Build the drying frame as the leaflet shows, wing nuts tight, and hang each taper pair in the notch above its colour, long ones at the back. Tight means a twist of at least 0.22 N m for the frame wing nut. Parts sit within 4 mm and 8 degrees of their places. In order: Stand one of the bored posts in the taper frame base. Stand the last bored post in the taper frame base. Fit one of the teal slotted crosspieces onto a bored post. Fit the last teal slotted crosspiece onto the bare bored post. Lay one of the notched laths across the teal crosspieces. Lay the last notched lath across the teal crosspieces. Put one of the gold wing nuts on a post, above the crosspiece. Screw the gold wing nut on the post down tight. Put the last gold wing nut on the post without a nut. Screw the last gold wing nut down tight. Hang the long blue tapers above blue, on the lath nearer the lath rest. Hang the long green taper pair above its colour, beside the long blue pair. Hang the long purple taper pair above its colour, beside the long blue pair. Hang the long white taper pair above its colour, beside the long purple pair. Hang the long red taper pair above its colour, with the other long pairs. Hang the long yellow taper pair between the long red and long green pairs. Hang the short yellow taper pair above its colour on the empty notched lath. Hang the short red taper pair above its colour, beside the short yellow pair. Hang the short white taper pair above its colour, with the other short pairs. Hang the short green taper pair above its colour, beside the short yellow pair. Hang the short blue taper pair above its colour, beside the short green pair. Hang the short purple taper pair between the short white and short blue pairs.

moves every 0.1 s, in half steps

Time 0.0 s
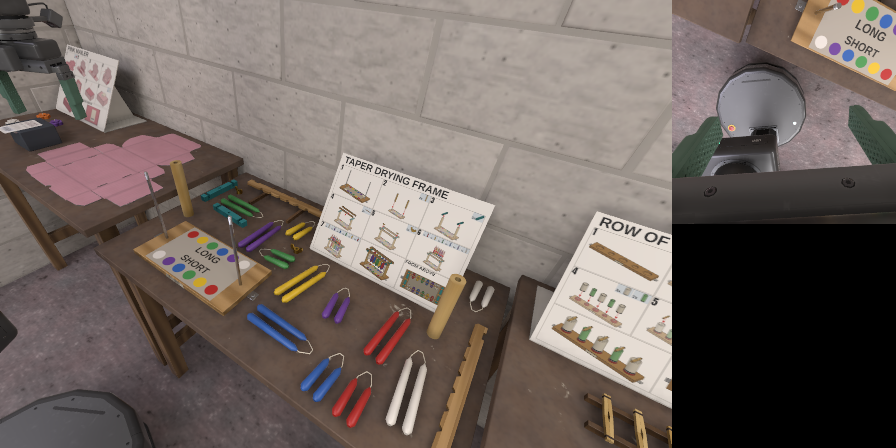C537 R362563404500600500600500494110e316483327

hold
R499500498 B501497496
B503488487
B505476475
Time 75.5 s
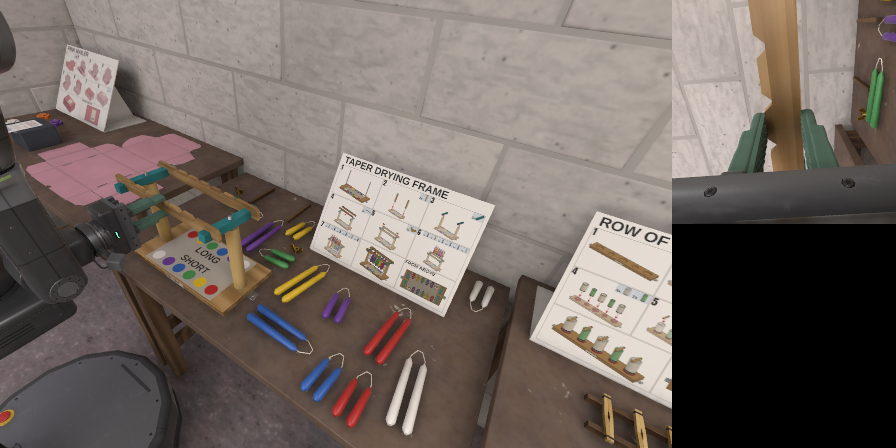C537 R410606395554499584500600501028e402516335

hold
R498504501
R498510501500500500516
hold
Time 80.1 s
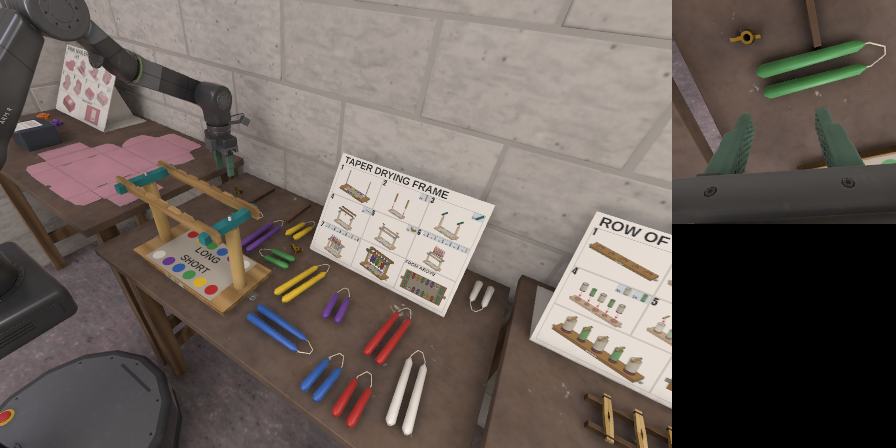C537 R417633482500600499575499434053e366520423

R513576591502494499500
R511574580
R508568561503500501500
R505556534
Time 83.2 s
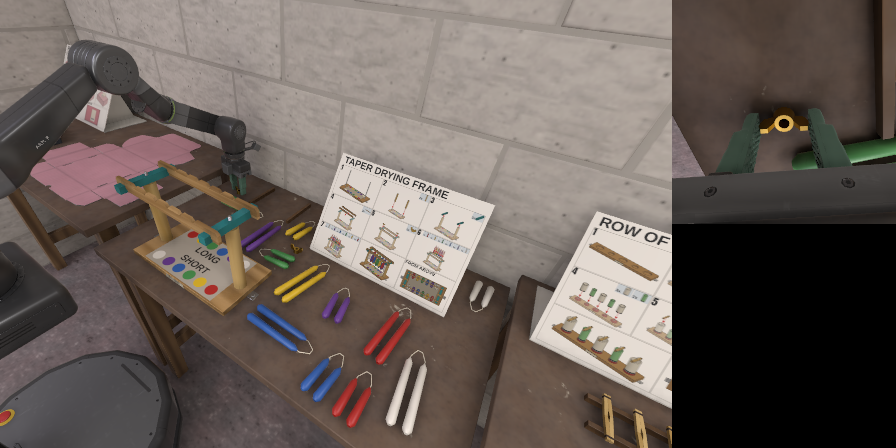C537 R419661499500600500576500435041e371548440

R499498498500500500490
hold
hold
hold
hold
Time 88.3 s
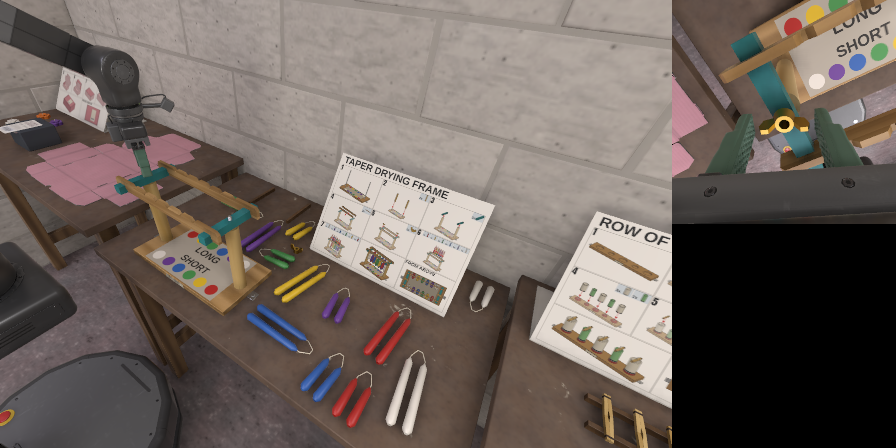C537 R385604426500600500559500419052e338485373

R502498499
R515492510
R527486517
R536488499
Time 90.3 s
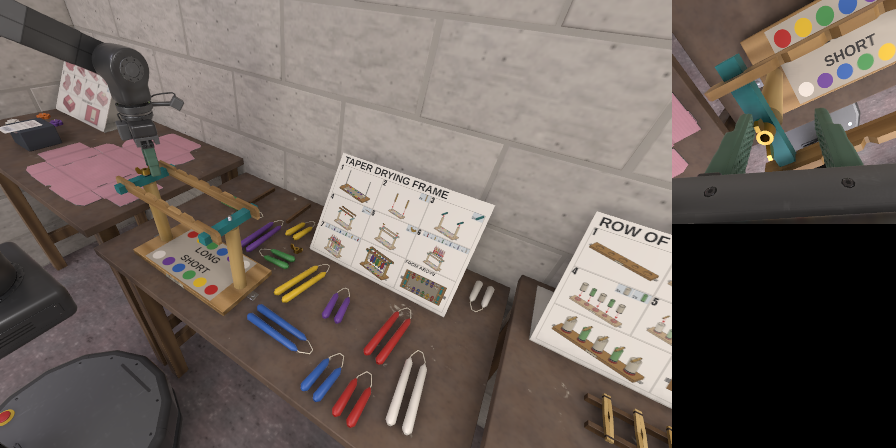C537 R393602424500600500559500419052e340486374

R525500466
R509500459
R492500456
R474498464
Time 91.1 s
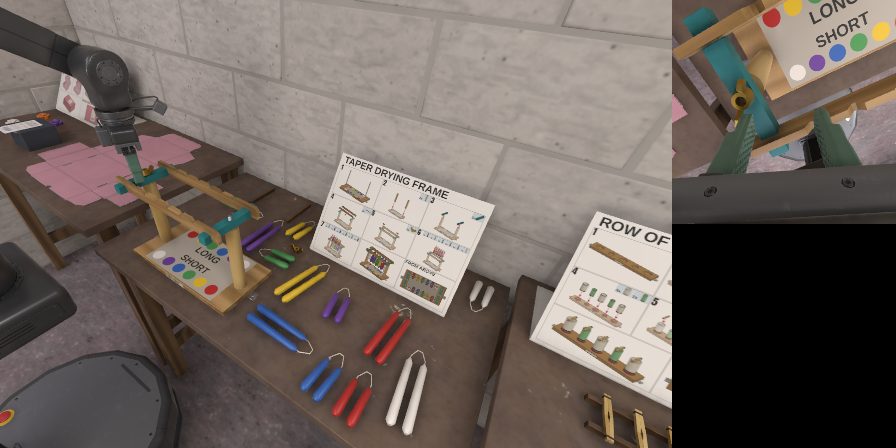C537 R386602416501600500559499419051e335484366

R486500542
R507500542
R523500535
R536500521
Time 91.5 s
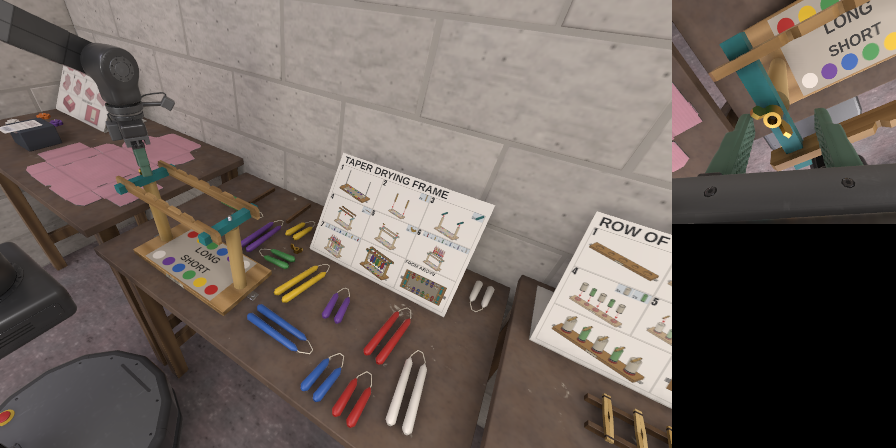C537 R388602424500600499559499419052e337485372

R543500504
R539498484
R528500467
R510500460
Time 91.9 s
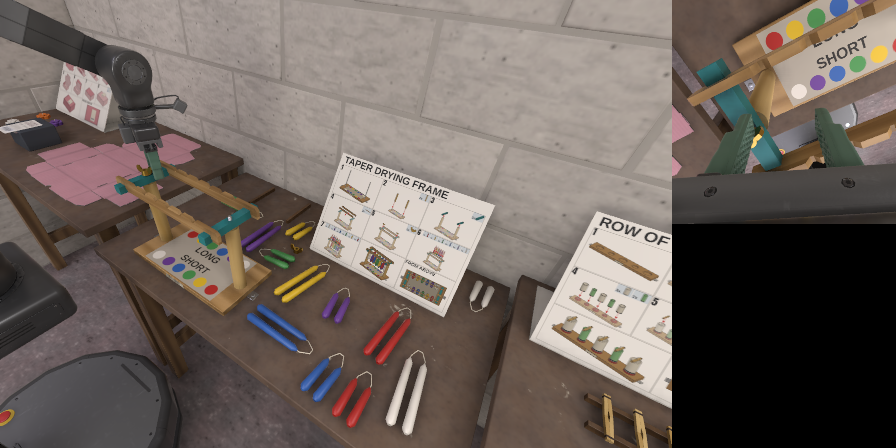C537 R395602421500600500559500419052e341486373

R494500455
R476498463
R464498476
R457500496
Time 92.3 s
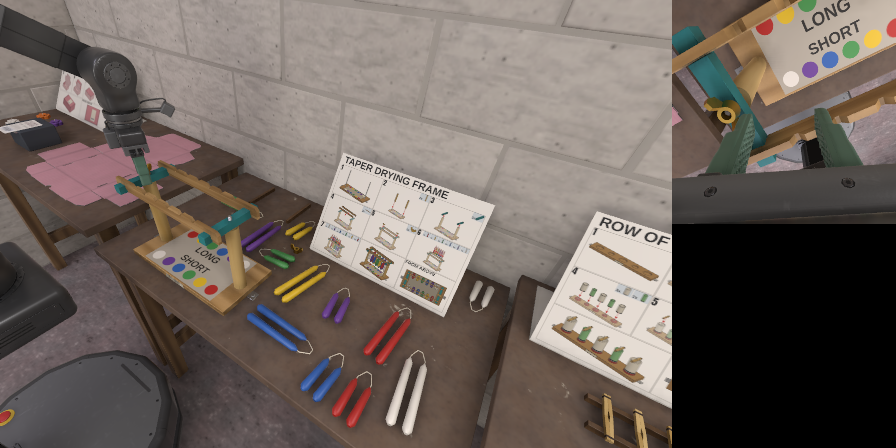C537 R391602414500600500559500419052e337484367

R459500513
R470500528
R484500538
R502500542
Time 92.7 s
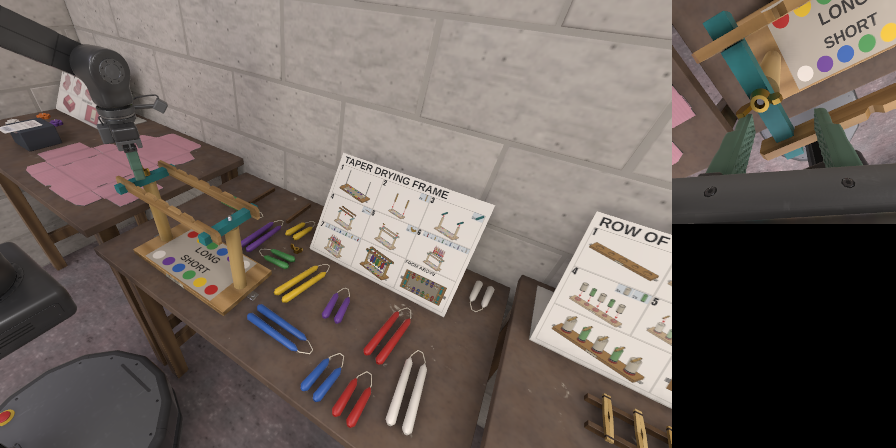C537 R385602420500600499559499419051e335484368

R520500537
R536500524
R542500507
R538500486
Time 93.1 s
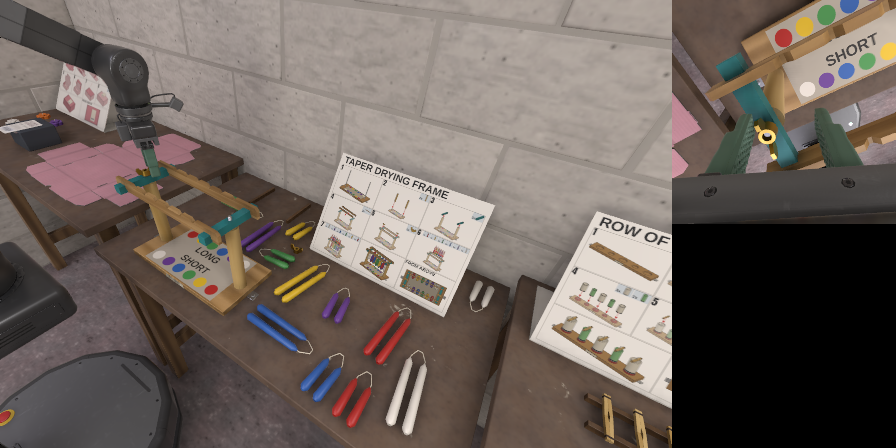C537 R392602424500600500559500419052e340486374

R530500470
R514498458
R497498456
R477500462
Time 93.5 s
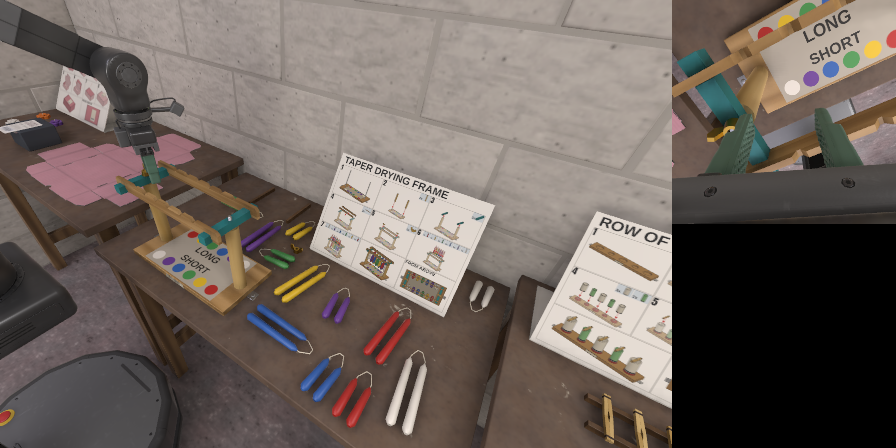C537 R394602416500600500559500419052e340485371

R465500473
R457500491
R458500511
R470500528
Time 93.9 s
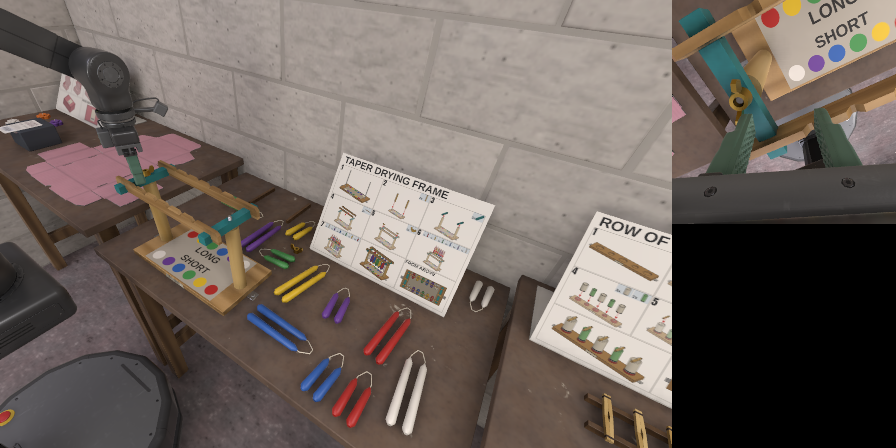C537 R387603415500600500559500419051e335484367

R481500537
R499500541
R518500538
R535500527
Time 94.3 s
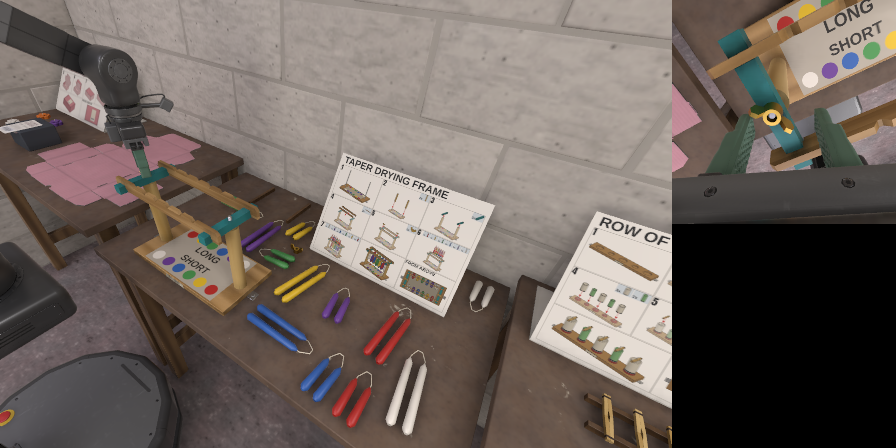C537 R387603424500600499559499419052e337485372

R541500512
R526498502
R508498498
hold
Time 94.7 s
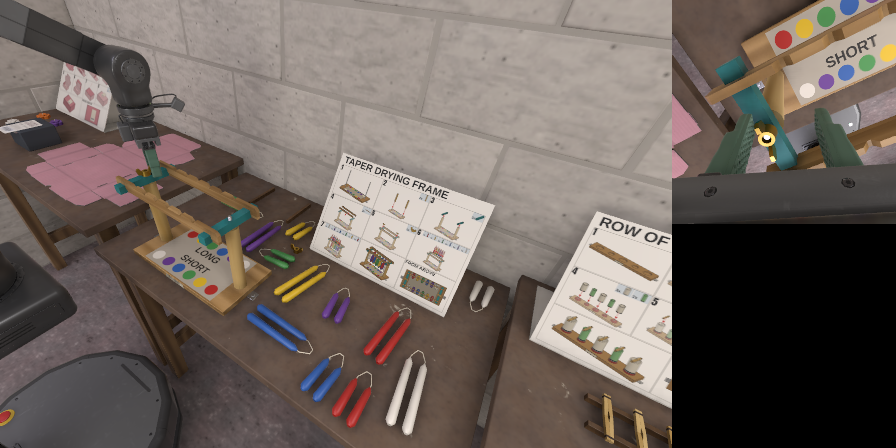C537 R392603425500600500559500419052e340486375

hold
R487500500
R474500503
R470502503
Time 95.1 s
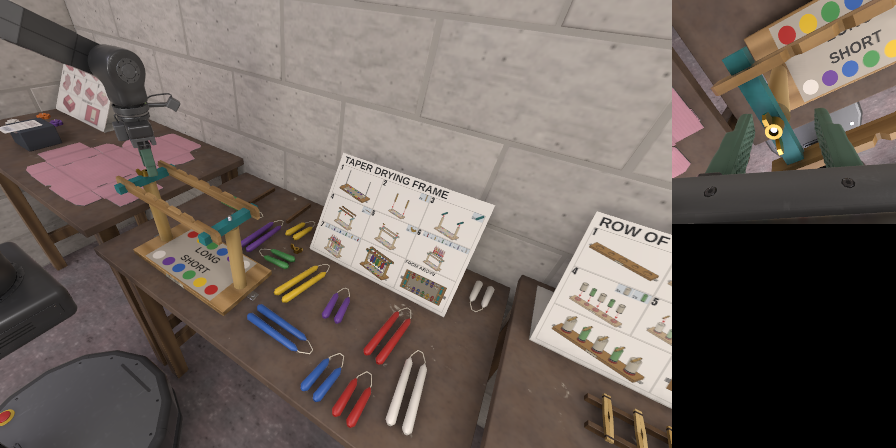C537 R388603425500600500559500419052e339486374

R471504502500500500494
R482510501
R493516499
R497512499
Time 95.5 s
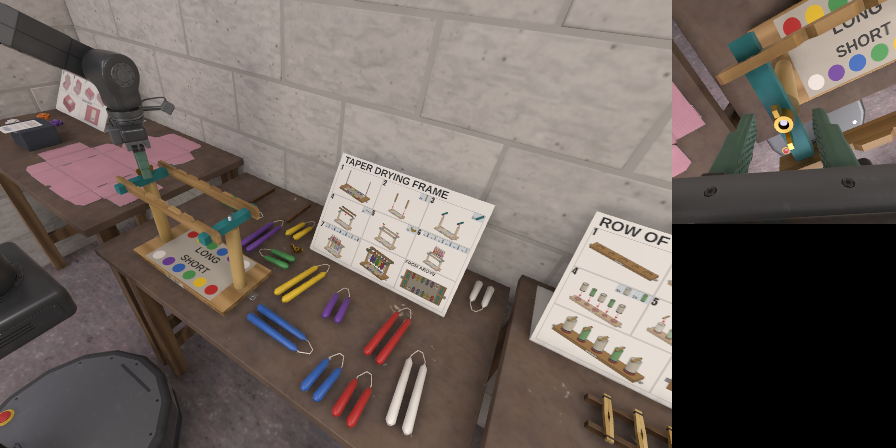C537 R385605426500600500559500419046e338486374

hold
hold
R500500500500500500470
hold
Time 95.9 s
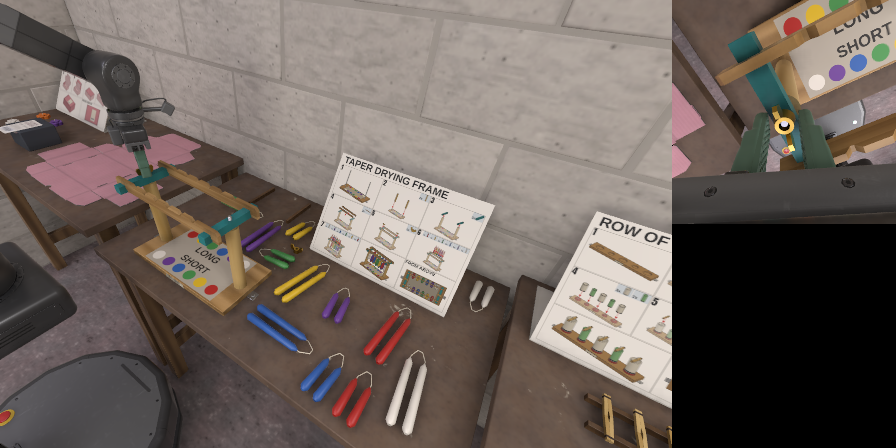C537 R385606426500600500559500419018e338486375

hold
hold
R500498500502508499500
R500498500502542499497
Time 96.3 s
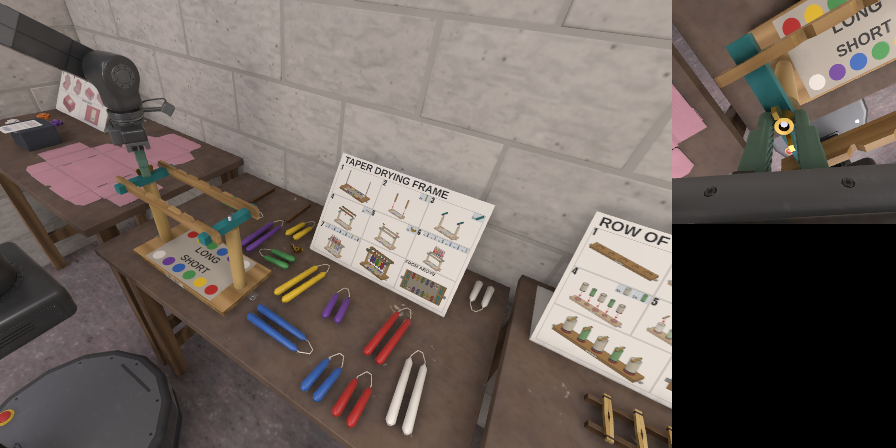C537 R385606426500600500553500415018e338486375

R500498500500580500500
R499500498500596500500
R499500498500598500500
R499500498500598500500
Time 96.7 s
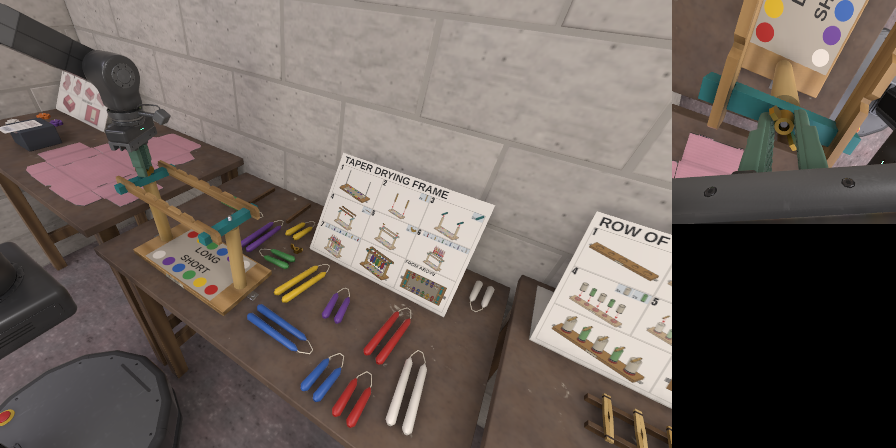C537 R385606426500600500484500401017e338486375

R498500501500598500500
R498500501502600499500
R500500500502600499500
R500500500500598500500
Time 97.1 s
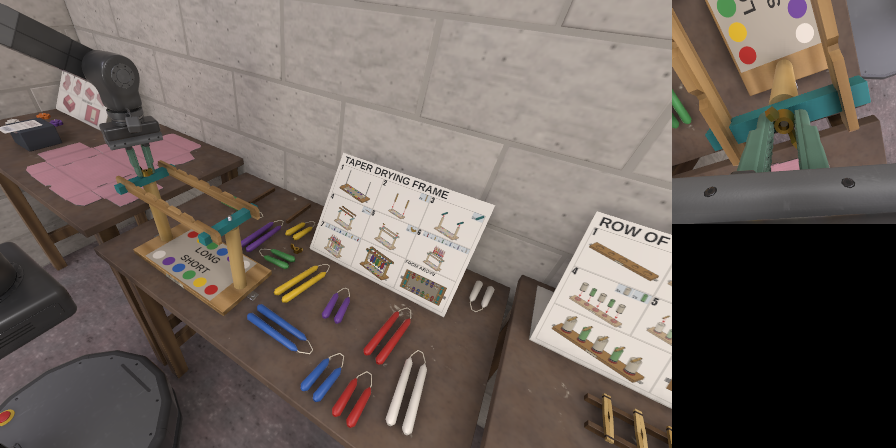C537 R385606426500600500420500440018e338486375

R500500500500592500500
R500500500500558500500
R500500500502522499500
R500500500500508500505
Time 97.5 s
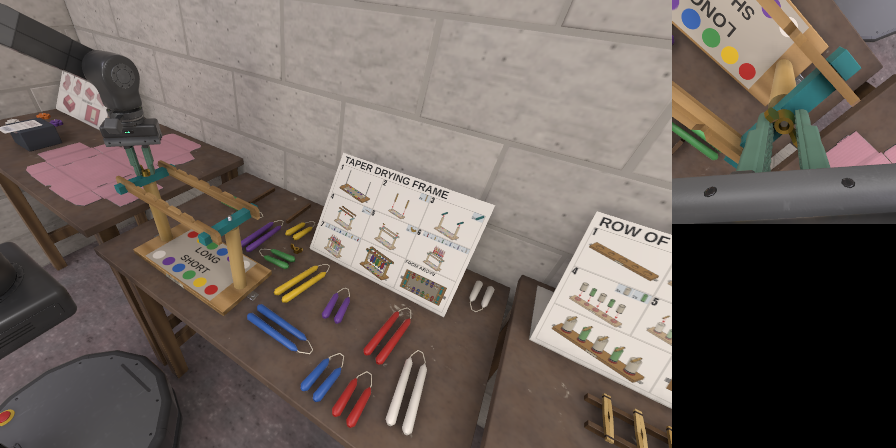C537 R385606426500600500405500469019e338486375

R500500500500504500500
hold
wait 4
R500500500500504500527
hold
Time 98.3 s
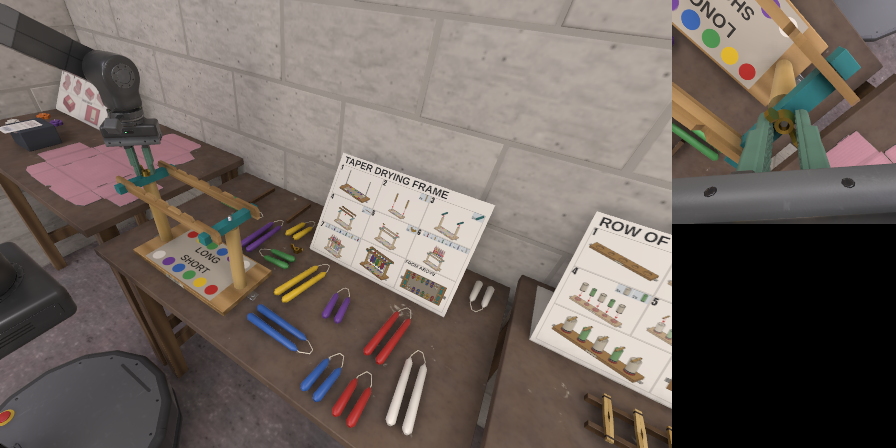C537 R385606426500600500405500470019e338486375

hold
hold
hold
hold
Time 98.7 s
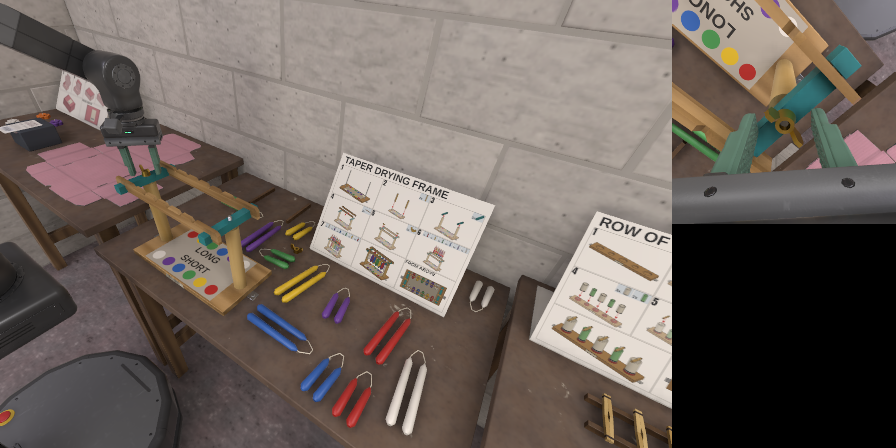C537 R385606426500600500404500471046e338486375

hold
hold
R499476498
R502456499500498500500
R517456498500486500500
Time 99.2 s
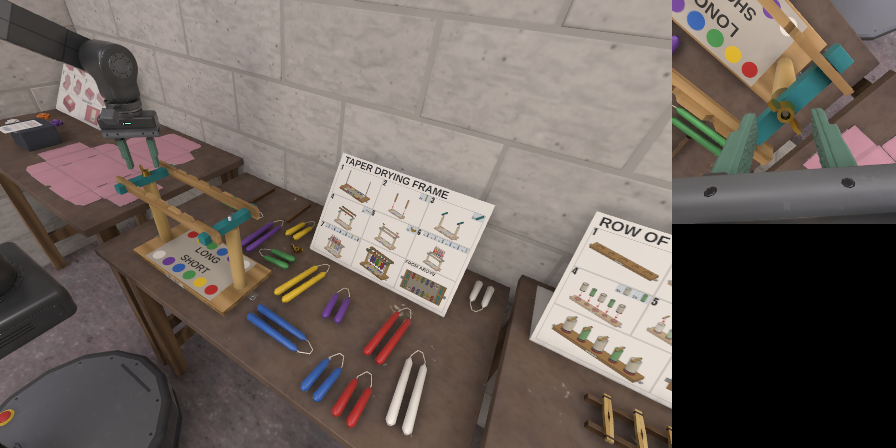C537 R386600426500600500405500469046e337485372

R535466497500474500500
R559472500500458500500
R579478498500444500500
R589490497500438500500
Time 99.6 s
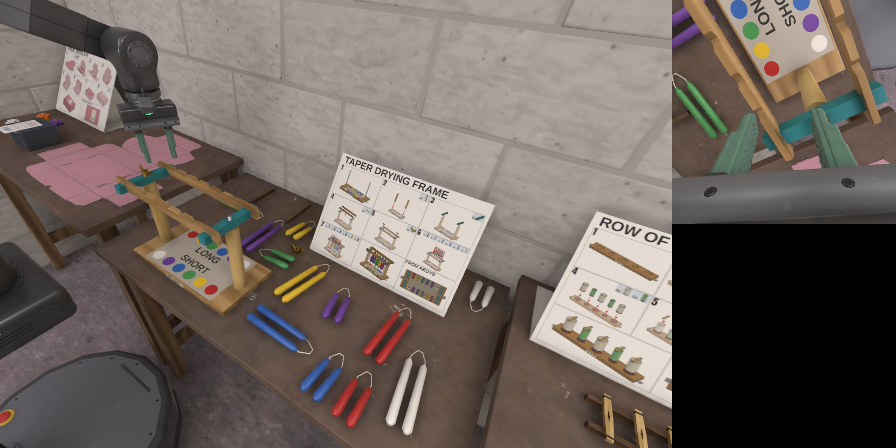C537 R400594425500600500422500438046e341486373

R592498498500434500500
R592504498500432500500
R594506497499432498505
R594506497499434498500
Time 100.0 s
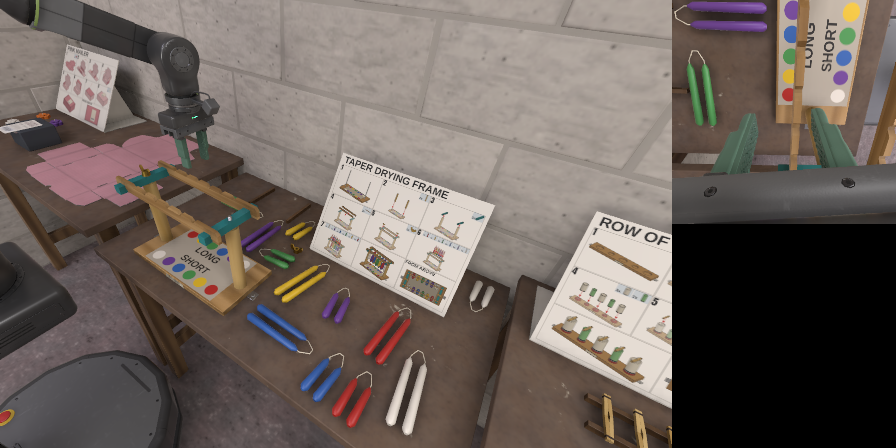C537 R422595425500600500463500407046e353490380

R592504498500434500507
R589506497502434499500
R587514496501436497508
R580538498499440498500
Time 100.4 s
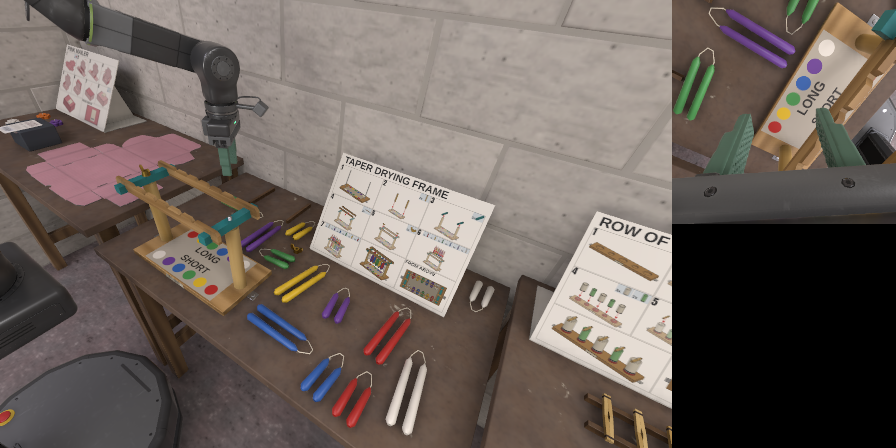C537 R442598424500600500511500401054e367496386

R577564499499444498500
R576584498502446499500
R573594497502446499500
R573598497501446497500
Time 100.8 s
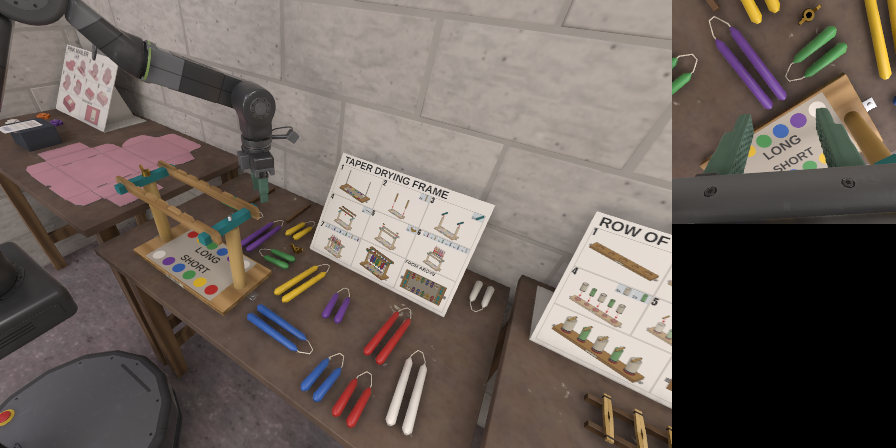C537 R459618424499600500551500414054e384509393

R574598499499444498500
R574596499499444498500
R572596500501448497500
R561592499502456499500
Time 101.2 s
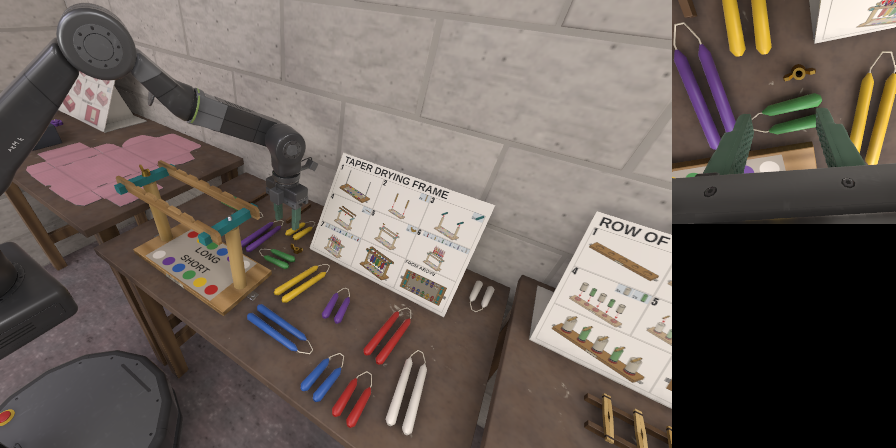C537 R474637424500600500578500438054e400528398

R546586498502464499500
R525566500501478497500
R507546501
R498522501
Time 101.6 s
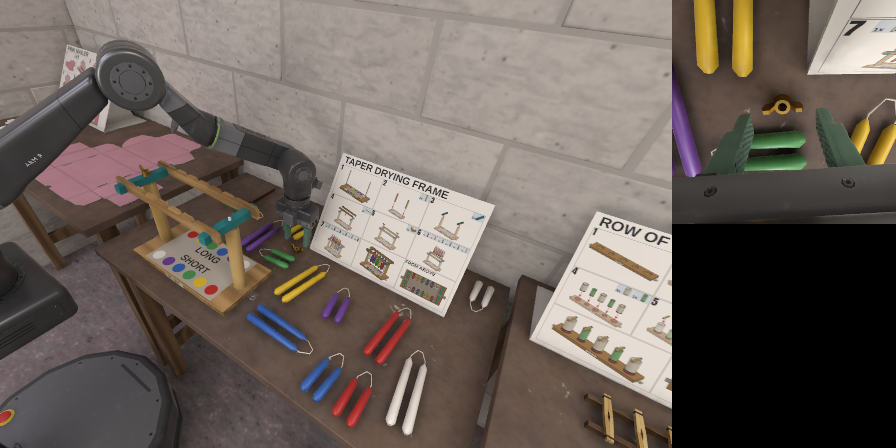C537 R481653423500600500588500453054e408540400

hold
hold
R497498499500500500500
hold
R498508501
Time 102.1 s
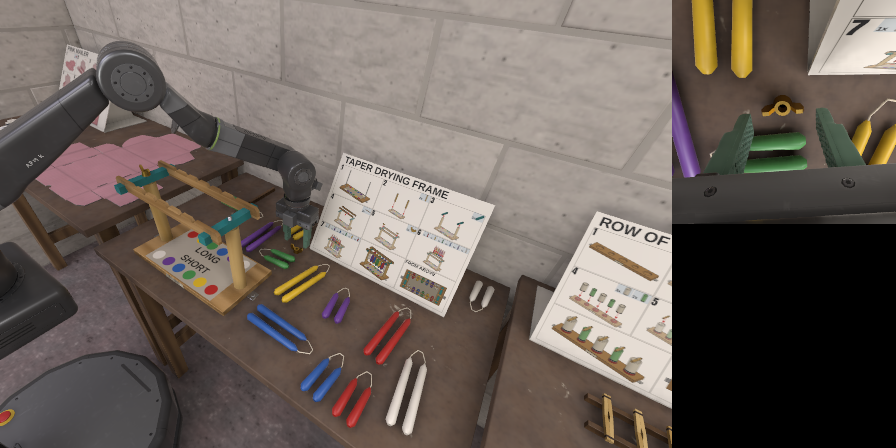C537 R481653423500600500588500453054e409541400

R497526499
R497536499
R497528499
R497516499
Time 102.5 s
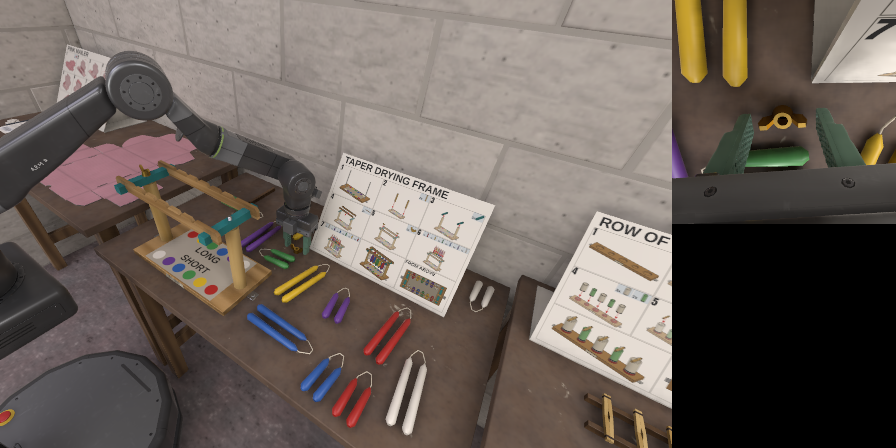C537 R481660424500600500588500453054e410545401

hold
hold
R498498501500500500460
R498498501500500500460
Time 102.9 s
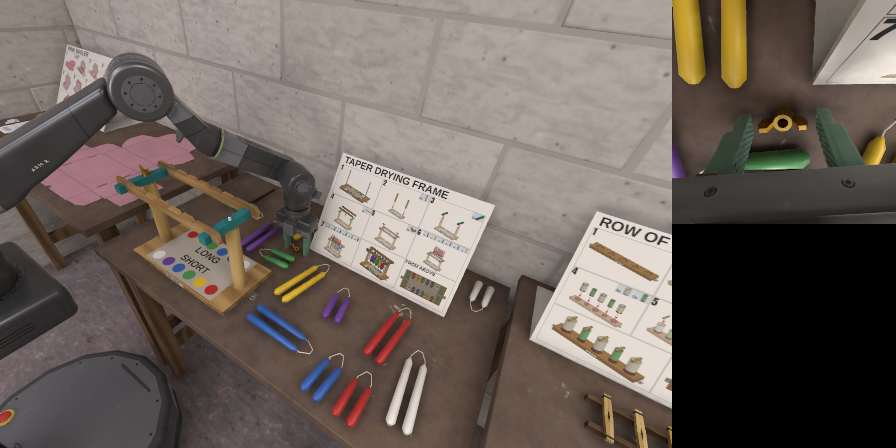C537 R481661424500600500588500453054e411545402

R497498499500500500460
hold
R499498498500500500460
hold
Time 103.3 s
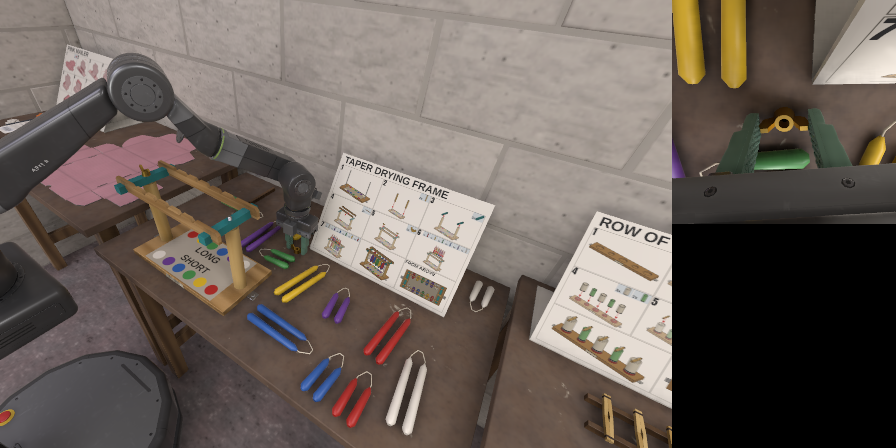C537 R481661423500600500588500453041e411546402

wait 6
R496496502
hold
hold
hold
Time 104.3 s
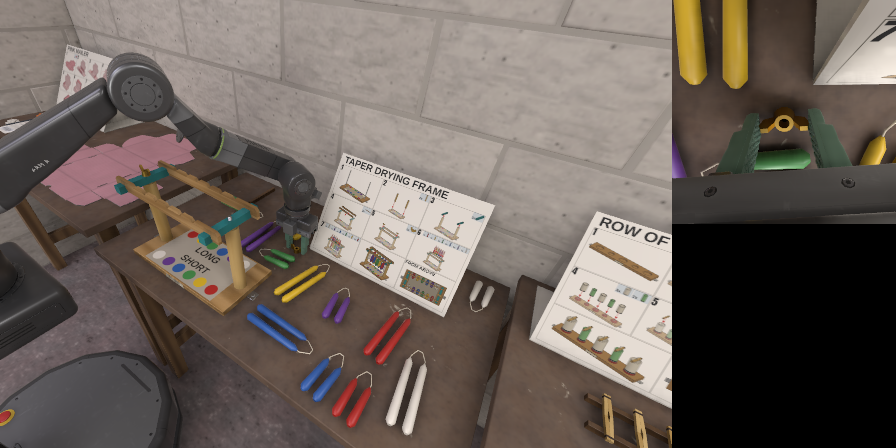C537 R481661424500600500588500453041e410545402

R497476499
R495450496
R489422488
R480402479500498500500
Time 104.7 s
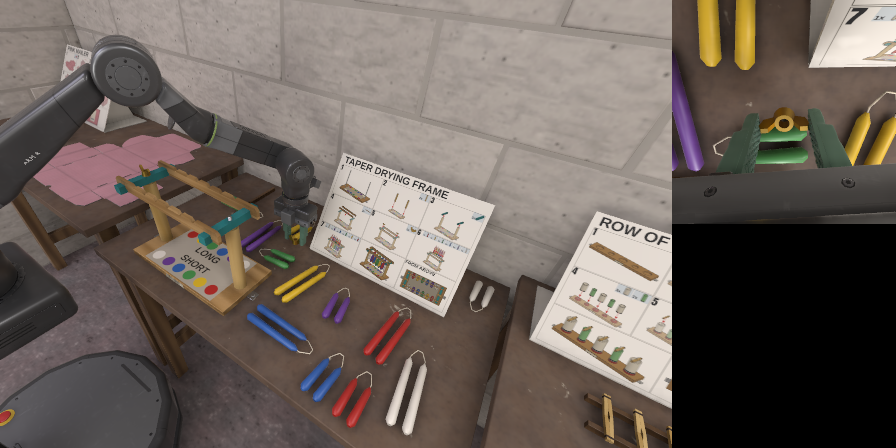C537 R479648422500600500588500453041e408538400

R474388473
R471386468500498500500
R470384466500496500500
R470382466
